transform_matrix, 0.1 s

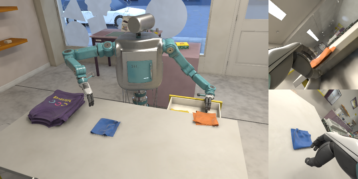R 471 -351 937, 0 0 -100, 91 41 0, 40, tips 15 19 124, 22 74 125, 4 74 125. L 442 460 809, 72 -27 -64, -60 23 -77, 50, tips 15 -15 124, 21 -80 126, 4 -79 125. Base. Camera 1570 -64 1618, -88 1 -48, 3 100 -4
right matrix: -0.409 0.912 -0.002 0.471 0.912 0.409 0.002 -0.351 0.002 -0.001 -1.000 0.937; gripper: 0.040; thumb: 0.015 0.019 0.124; index: 0.022 0.074 0.125; middle: 0.004 0.074 0.125
left matrix: -0.356 -0.599 0.717 0.442 -0.934 0.230 -0.272 0.460 -0.002 -0.767 -0.642 0.809; gripper: 0.050; thumb: 0.015 -0.015 0.124; index: 0.021 -0.080 0.126; middle: 0.004 -0.079 0.125
base: 0.000 0.000 0.000

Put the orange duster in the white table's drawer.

right thumb: 0.016 0.019 0.124; middle: 0.004 0.073 0.125
left matrix: -0.356 -0.600 0.716 0.455 -0.934 0.231 -0.271 0.458 -0.002 -0.766 -0.643 0.806; index: 0.021 -0.079 0.126
